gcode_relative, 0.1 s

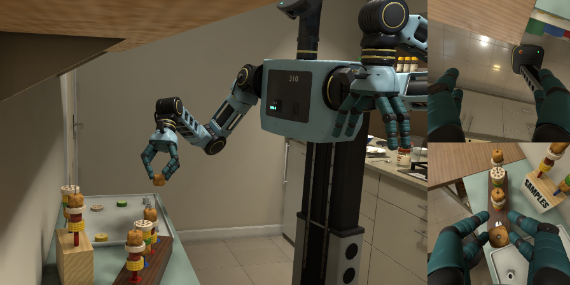R 473 -110 241, 37 52 -77, 82 -58 0, 25, tips 19 -21 131, 19 20 131, -19 22 131, -19 -22 131. L 272 434 427, 0 0 -100, 0 -100 0, 112, tips 19 66 131, 19 -66 131, -19 -66 131, -19 66 131. Base. Camera 937 972 548, -50 -85 -18, -86 50 4

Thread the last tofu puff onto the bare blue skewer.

T1 G91 G1 X6.7 Y9.3 Z-1.0 A0.0 B0.0 C0.0 S25.2
T2 G91 G1 X-0.2 Y-0.3 Z0.1
